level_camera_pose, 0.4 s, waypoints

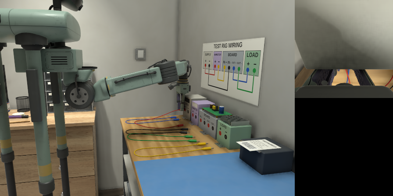R 205 315 1299, -1 100 0, 20 0 -98, 11. Base. Camera 1194, 0 19 98, 100 0 0
R551579575499600500520500402011 B500500500

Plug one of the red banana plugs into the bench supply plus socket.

R551579575500600500519500402027
